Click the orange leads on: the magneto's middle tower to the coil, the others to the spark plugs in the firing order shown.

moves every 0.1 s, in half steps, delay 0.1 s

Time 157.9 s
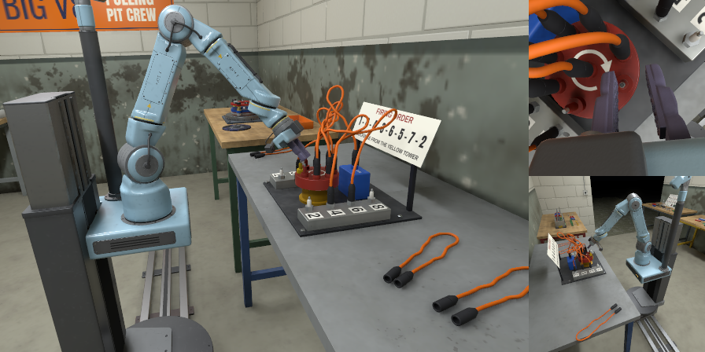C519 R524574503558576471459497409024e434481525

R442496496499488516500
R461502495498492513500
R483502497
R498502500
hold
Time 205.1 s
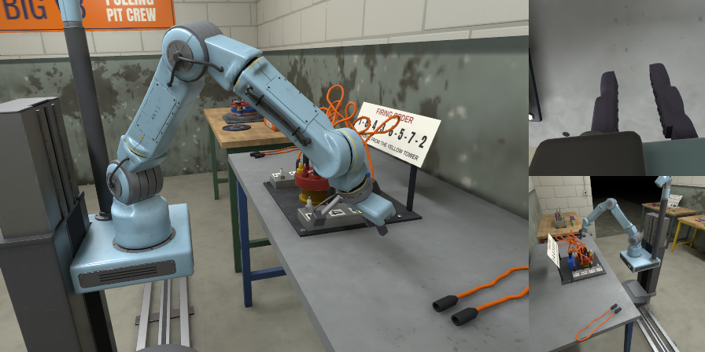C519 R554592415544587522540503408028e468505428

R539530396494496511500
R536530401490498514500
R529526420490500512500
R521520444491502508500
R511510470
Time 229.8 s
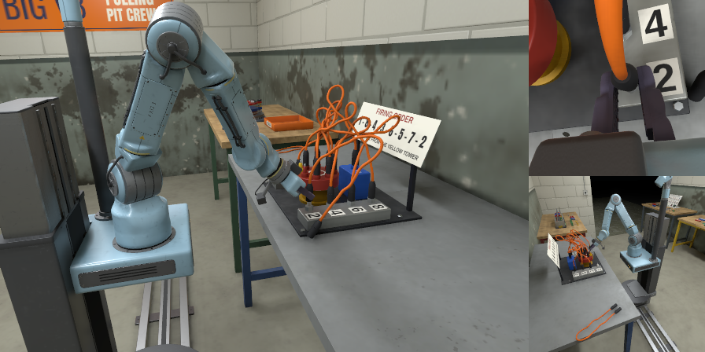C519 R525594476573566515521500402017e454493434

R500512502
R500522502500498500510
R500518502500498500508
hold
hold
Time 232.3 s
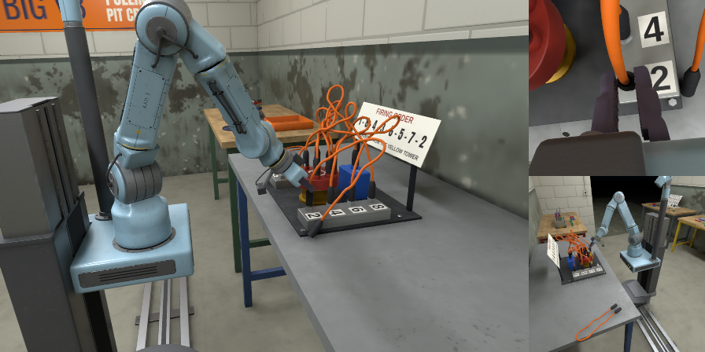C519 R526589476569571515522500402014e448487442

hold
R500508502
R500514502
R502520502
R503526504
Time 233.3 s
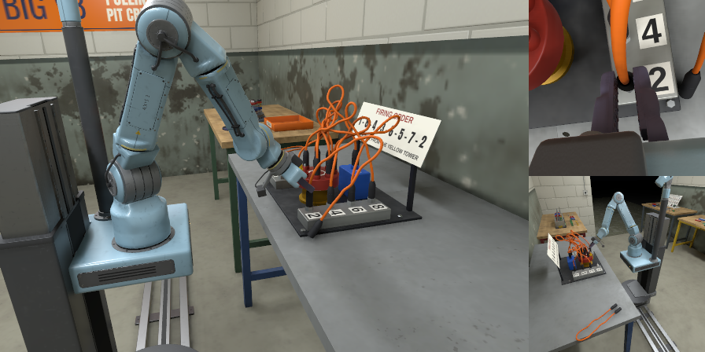C519 R525589475572568514521497402014e450489440

R503526504
R503514504
R501508504
R501502504
hold
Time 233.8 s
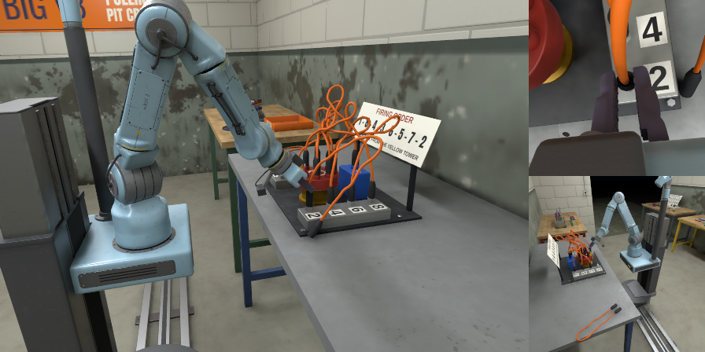C519 R525589475570570514521499402014e448488441

hold
R501502504502498502510
hold
hold
R500502500
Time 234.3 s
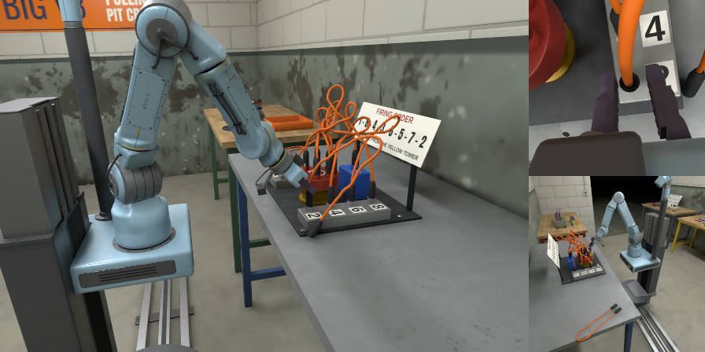C519 R526589476569571516522500403024e449488441

hold
R498502502
R495498505
R480480499500494502500
R462466492503486506500
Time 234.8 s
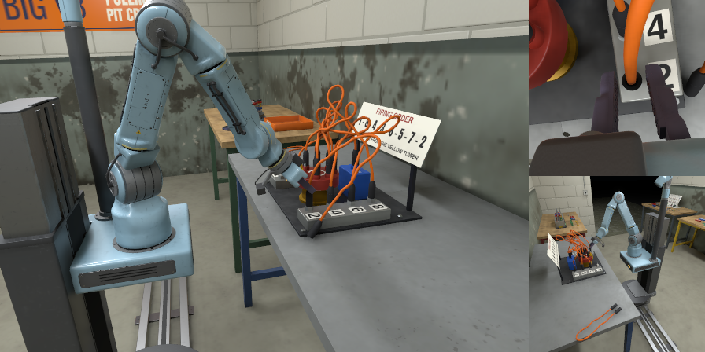C519 R522586476567571518526501403024e446486441

R460476479502474514500
R468496467500462524500
R481512459501456528500
R491524457501454528503
R496526456505452528500
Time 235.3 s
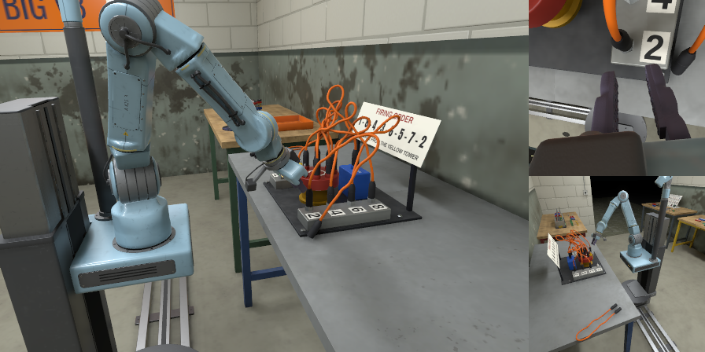C519 R516587466539583540558511420027e438489429

R495522460511452527500
R496518462516452524500
R498516466520452523500e540570428
R504514465522454521500
R510514462523454518500
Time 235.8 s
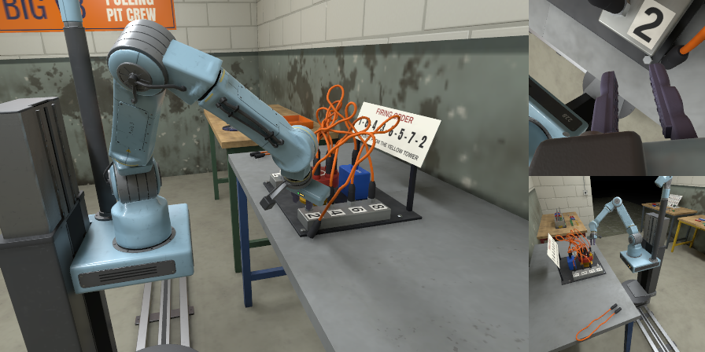C519 R516591457502580561581534453027e448507409

R517518457523454516500
R524520453523454514500
R530518452520454513500
R534518450520456513500e582580506
R533516458518462511500e576566519
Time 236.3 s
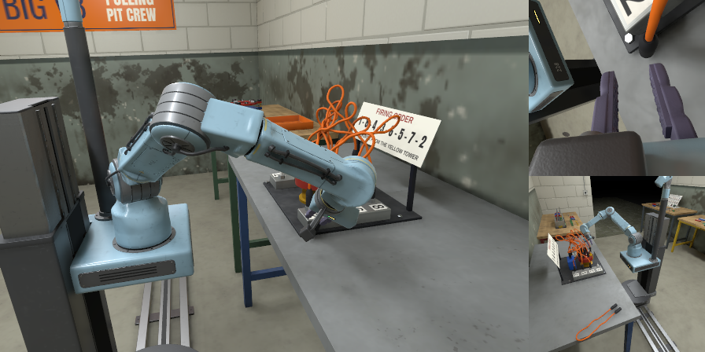C519 R523597443464564568587550499027e467531401

R527514467515468507500e562558518
R514508477511480504500
R507502491
hold
hold
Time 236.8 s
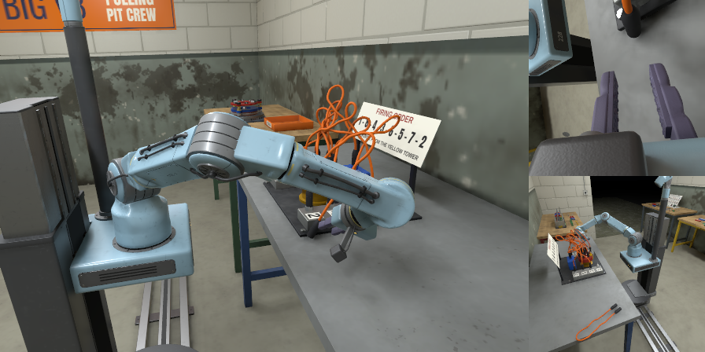C519 R527599438451557566584552517027e476540404

R499502504
R493512517499498496500
R487524531499498494500
R484528537499500492500
R484526537499500492500
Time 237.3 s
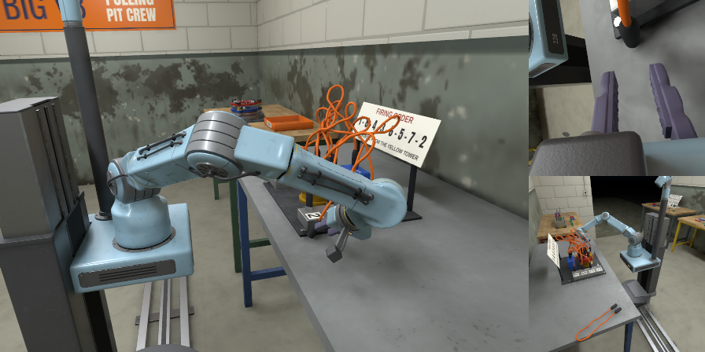C519 R524604445453560565586549517027e475539403

R487518533
R493510528500500498500
R495506527
R494502525
R498502514
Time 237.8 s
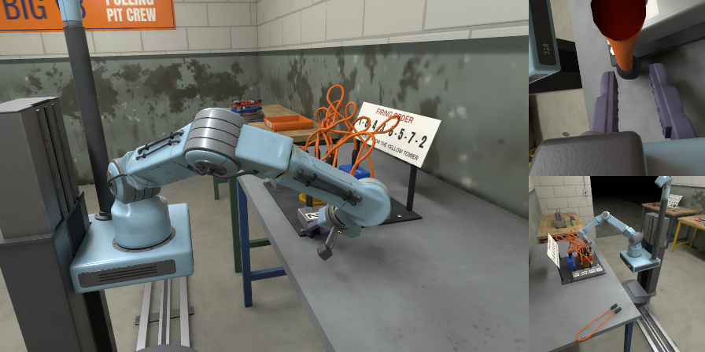C519 R522606453454560565586547517027e475538404

R503502506
R504502501
hold
hold
R500500500500500500473
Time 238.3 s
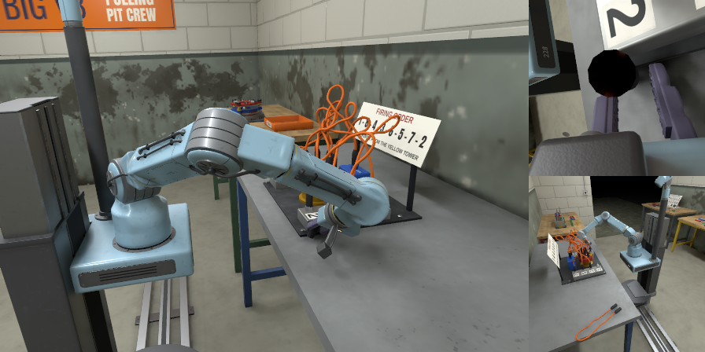C519 R523607453454560565586547517027e475538404

hold
hold
hold
hold
hold
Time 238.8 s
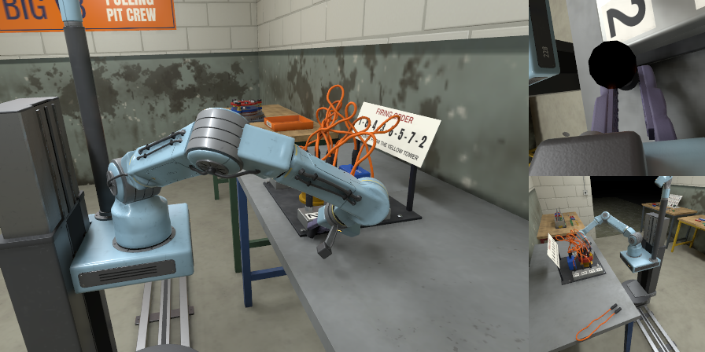C519 R523607453454560565586547517018e475538404

hold
hold
R502476500497510496500
R500448502495520493500
R485426509492528491500
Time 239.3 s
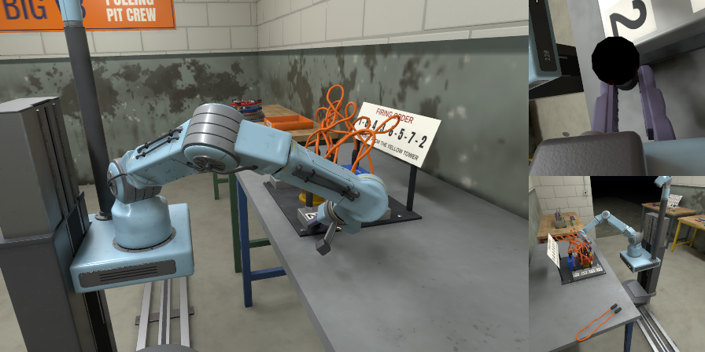C519 R523599453463564568589545507017e471533404

R471418519492532491500
R453420532492534491500
R443434546492534491500
R448454566492540489500
R459472580490544488500
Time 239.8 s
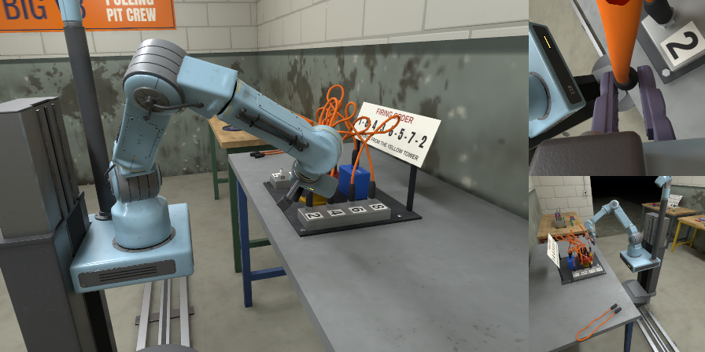C519 R511582464490571570590536475017e447506410

R470486586490546488500
R478496587490546488500
R487500579487546486500
R491500568487548486500
R497502555487550486500
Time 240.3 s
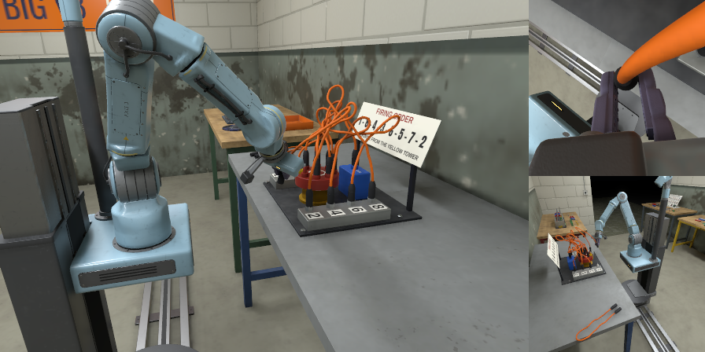C519 R505580488532577555569520431017e436488429

R503504542487550486500
R511502527487548486500
R515500516487548484500
R521492515487544486500
R525480518490540488500
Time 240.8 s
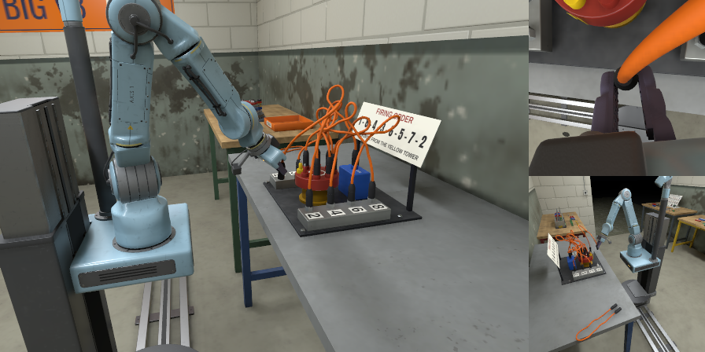C519 R508580494558577528537506407017e434480449

R526472522492532489500e483480592
R522468521495518495500e477486569
R520466521498506498500e476490549
R518466521e478494538
R516468522e481496534
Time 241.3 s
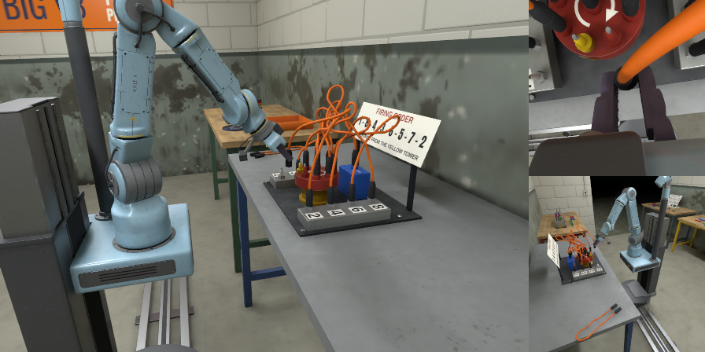C519 R514572500565575515522501403017e428476467

R520478521500502498500e503500516
R530502519e542508485
R529516513500500500500e554514470
R515510507e531508482
R502500502e508502497
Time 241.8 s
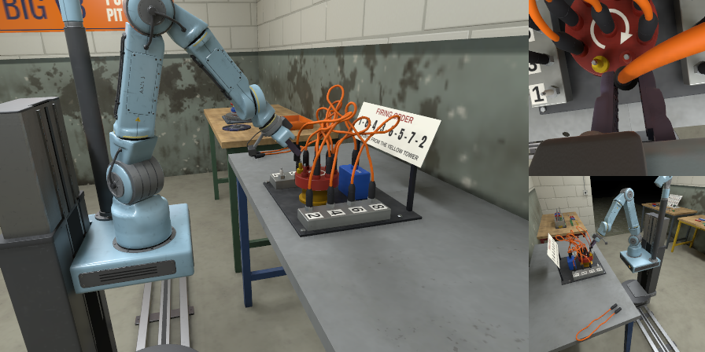C519 R520571505565574515522500402017e435478465

hold
hold
hold
R509500503
R517502503
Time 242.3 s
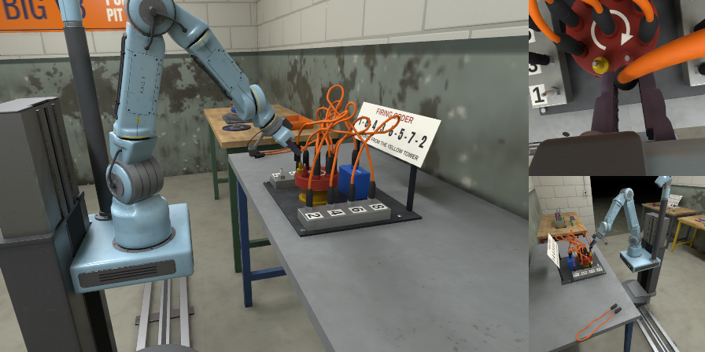C519 R520571505565574515522500402017e436478465

R521504504
R521504504500500498500
R517506503
R511510502
R504512501
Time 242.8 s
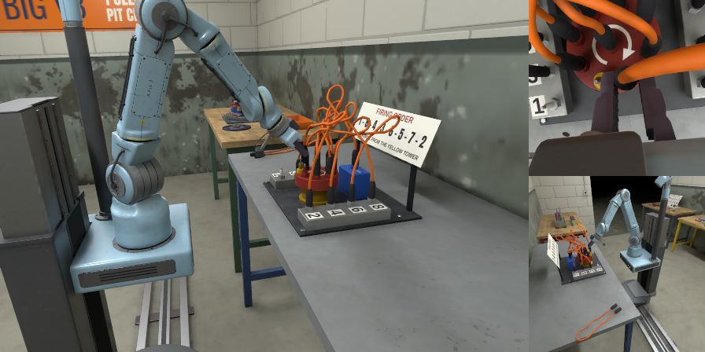C519 R525573506566574515522500402017e443481462

R502512500
R498514500
R498516500
R500518500
R500518500
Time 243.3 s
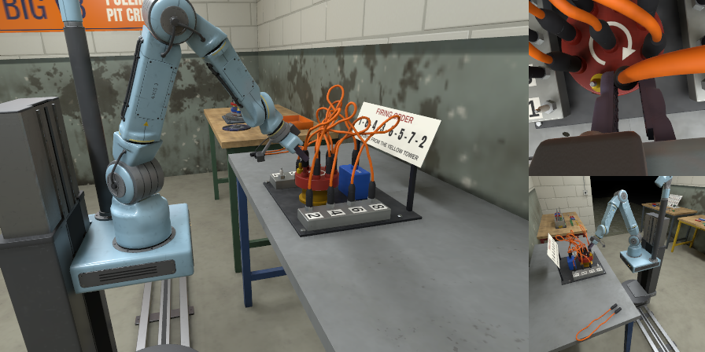C519 R525578506566574514522500402017e448483459

R500522500
R500526500
R500532500
R498536500e542526474
R500538500e539526477
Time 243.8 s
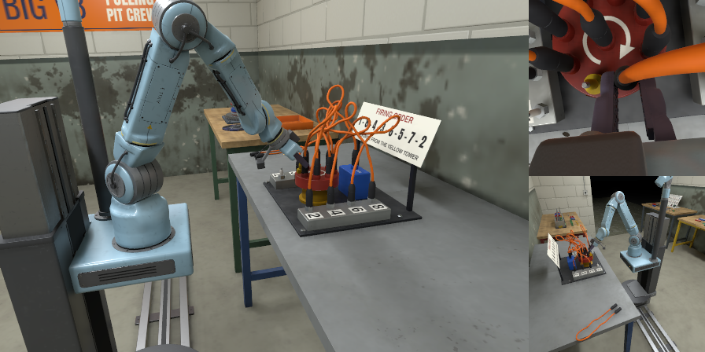C519 R525581506568572514522499402018e454486456

R500536500e529518489
R500520502e506506501
R500504502
R500498502
R500494502
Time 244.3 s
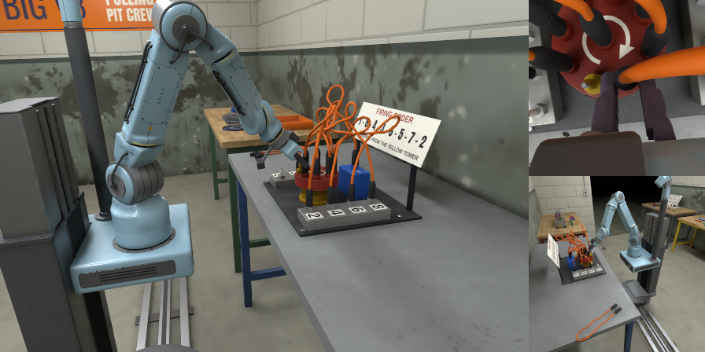C519 R525581505566574514521500402017e452485457

hold
hold
R500500500
hold
hold
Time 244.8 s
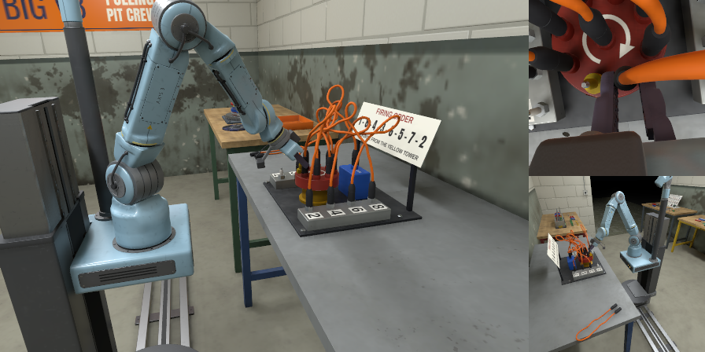C519 R525581505566574514522500402017e452485457

hold
R500500500500500500510
R500498500500500500507
R500496502
hold
R500500500
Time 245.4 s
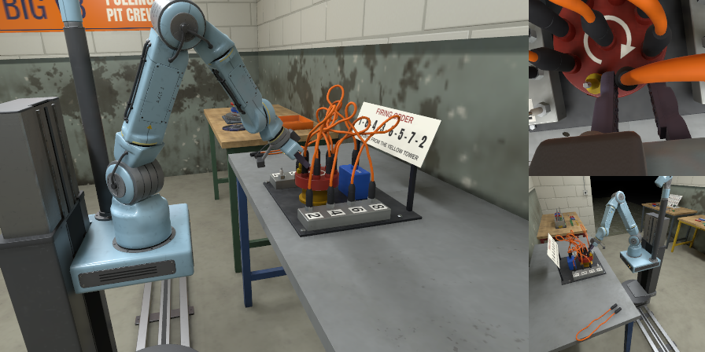C519 R525581506566574514521500402025e452485457

R500502502
R497500505
R484484501
R465464496
R448468505505494505500
R438486519511488514500
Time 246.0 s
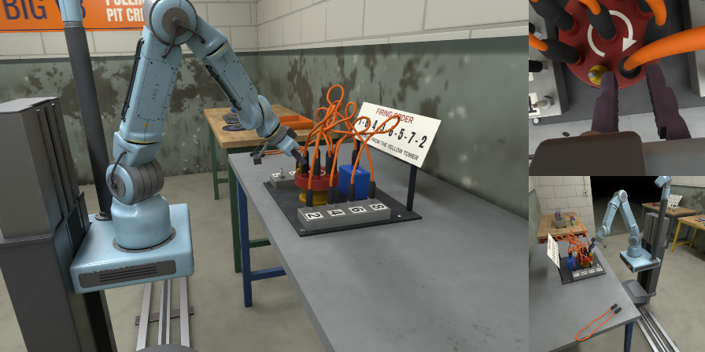C519 R520576506565574515522501402025e440479462

R437498525514486520500
R453502524511488514500e454490540
R474506517508490509500e477496532
R484508511505494507500e486498527
R484504511503496508500e489498518
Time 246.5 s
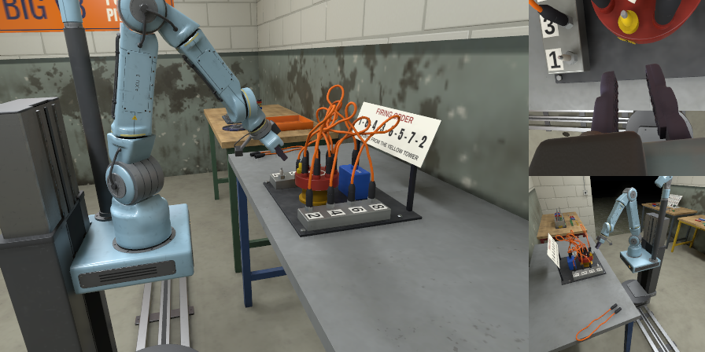C519 R507576512553580530532514406025e429477472

R483506509503496508500e495498509
R483508509505494507500e499498504
R484506511505494505500
R484506511503494506500
R483506509503496508500
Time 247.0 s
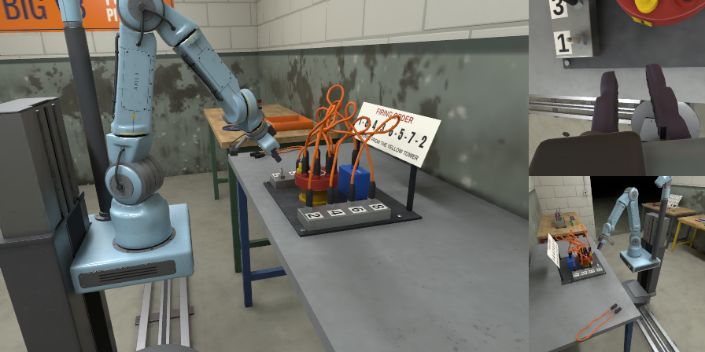C519 R503577514547581535535519408025e428476474

R483506509503496508500
R486506511505494505500
R484508513505494505517
R469514520502494512500
R449520533499490520500
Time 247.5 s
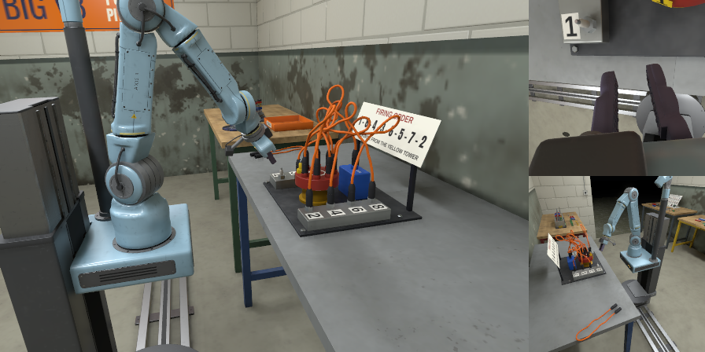C519 R497580518538583540538525411039e428476474

R440524539498488525500
R443526536494492525500
R452524530488496522500
R456520530485496519500
R456520528483496519500
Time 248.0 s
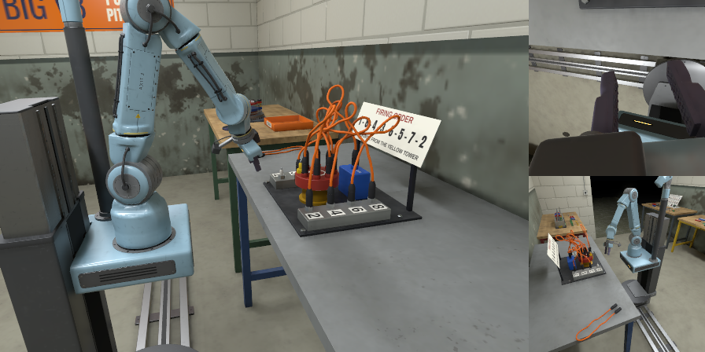C519 R484586527518591536539527412042e431477479

R461522531479496522500
R470524540476496526500
R478524548471496529500
R495524556467494534500
R513522565466490538500
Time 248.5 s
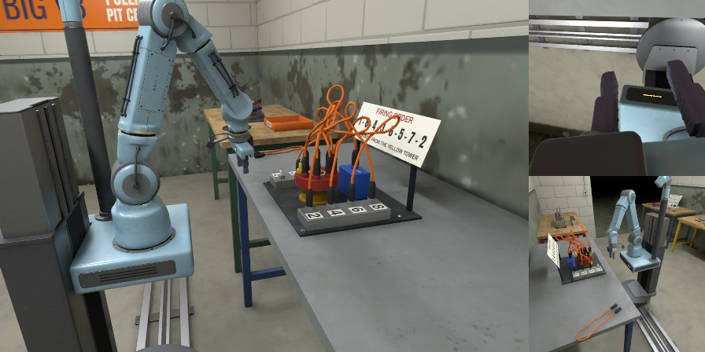C519 R475592538493599515537516409042e443482492

R530520570468488540500
R540516568470488538500
R545512563474490535500
R547508559477490534500
R548506555479492532500
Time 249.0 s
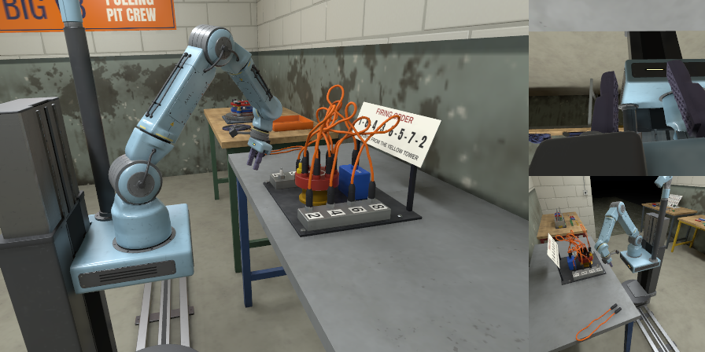C519 R485596557460590484544504410042e469504513

R543506549482492527500
R538504542486492523500
R535502537488492522500
R533502537487494520500
R528502532489496518500
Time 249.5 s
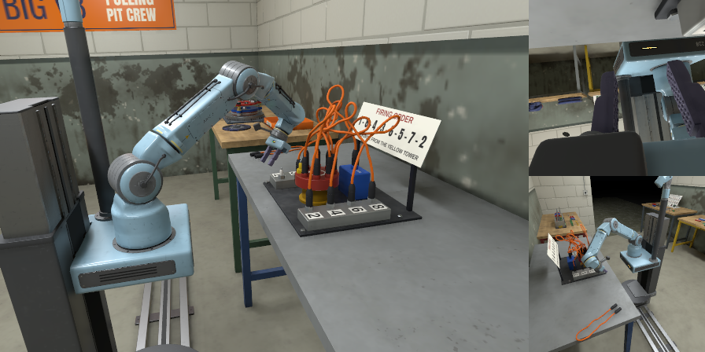C519 R496598569442574467550501413042e481528528

R518502521492496514500
R515500514495496509500
R513498514495498509500
R513498514495498509500e514552512
R513500514497498507500e518550501
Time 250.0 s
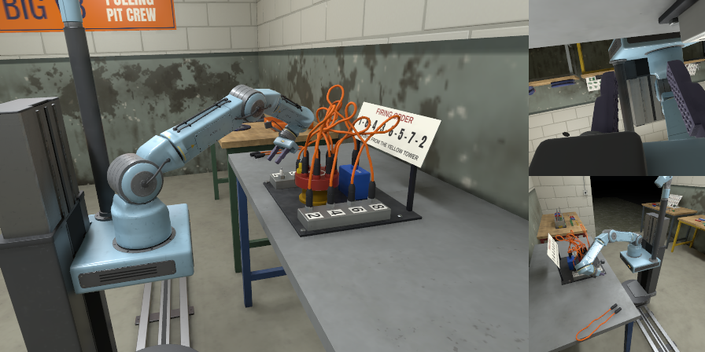C519 R501598574435565460553500415042e484543535

hold
R502498502
hold
hold
B500501500
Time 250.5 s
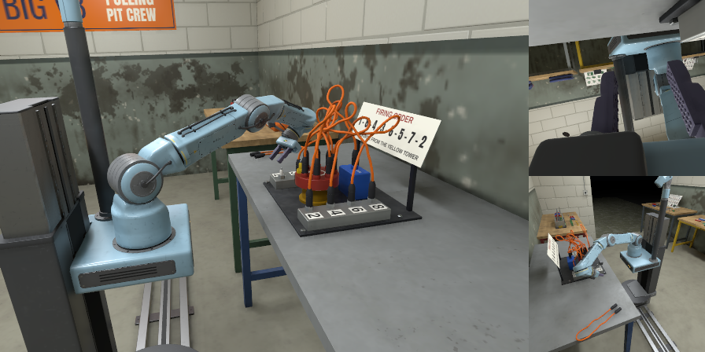C519 R502598576434563459553500415042e485547535

R500500500 B500507500
B500517500
B500528500
B500538500
B500546500
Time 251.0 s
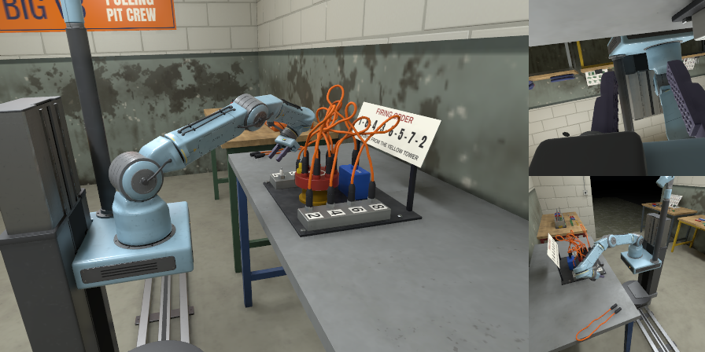C519 R500598584434563459553501415042e483547546

B500553500
B500559500
B500562500
B500563500
B500563500
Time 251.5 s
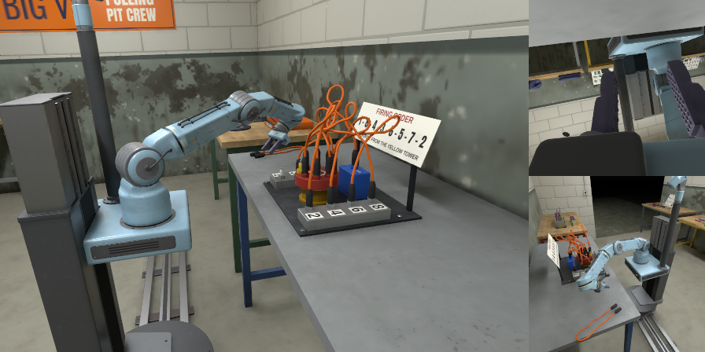C519 R493598619434563459553500415042e476547578

B500560500
B500556500
B500551500
B500545500
B500535500
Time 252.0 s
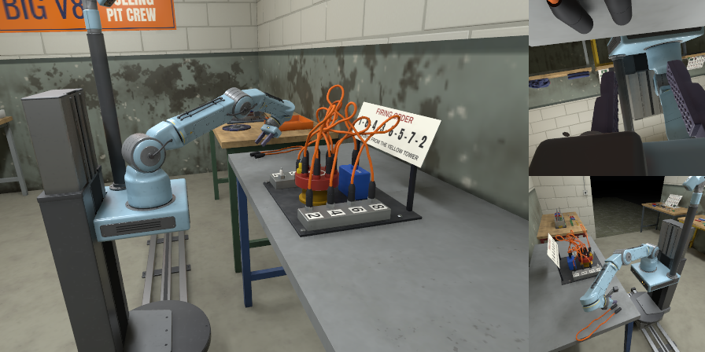C519 R486598648434563459553500415042e469547607

B500526500
B499516500
hold
hold
hold
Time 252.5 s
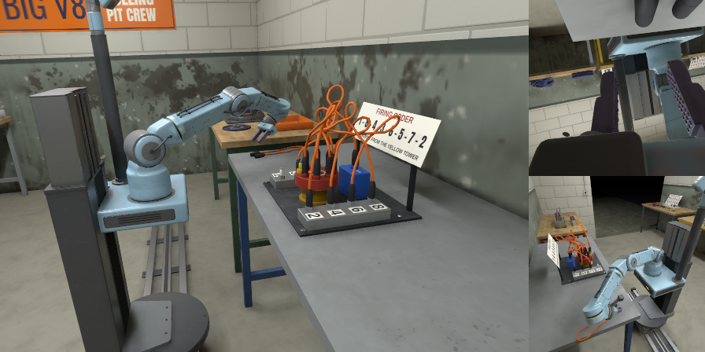C519 R484598656434563459553500415042e467547614

hold
hold
hold
R501512492501500496485e513494482
R501524484505498491500e521484468
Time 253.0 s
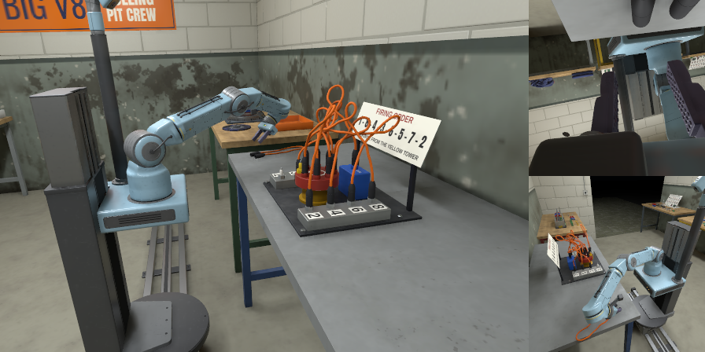C519 R484600654436565459554500416035e468546613

R501530482507498491500e518480464
R500530486507500491500
R500534486505500491500
R500538486505500493500
R499538492503500495500
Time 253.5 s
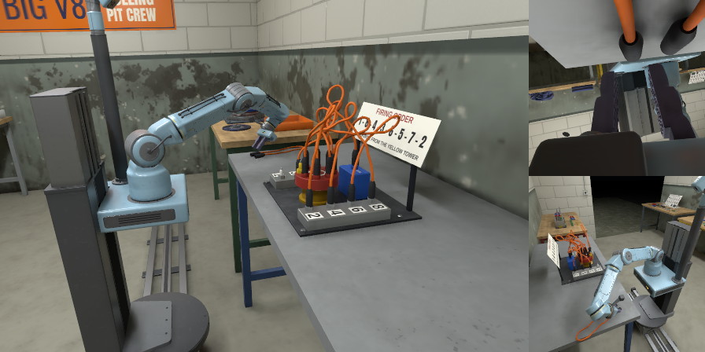C519 R484609650441572463554500416027e473543605

R499532496
R499518496
R503506493
hold
hold
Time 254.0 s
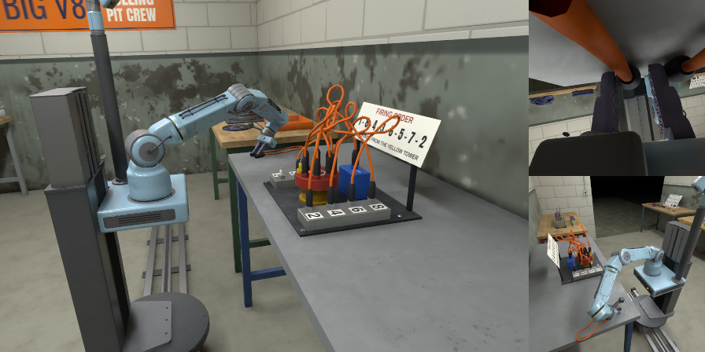C519 R484613649441572463554500416027e474544604

R500500500500500500473
hold
hold
hold
hold
hold
